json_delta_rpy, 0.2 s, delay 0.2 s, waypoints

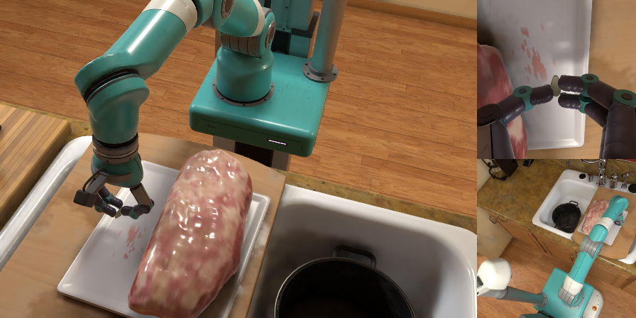R 575 -59 989, 11 -3 -99, -6 -100 3, 3, tips 0 -10 108, 10 8 109, -10 7 109. Camera 975 208 1609, -67 -15 -73, -27 96 5

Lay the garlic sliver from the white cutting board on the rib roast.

{"arm": {"position": {"x": -20.0, "y": 24.9, "z": 71.0}, "rotation": {"roll": -3.4, "pitch": -12.6, "yaw": 1.4}, "grip": 0.00, "thumb": {"thumb_x": 0.0, "thumb_y": 2.8, "thumb_z": -1.8}, "index": {"index_x": 0.0, "index_y": -1.8, "index_z": -1.7}, "middle": {"middle_x": 0.0, "middle_y": -1.8, "middle_z": -1.8}}}
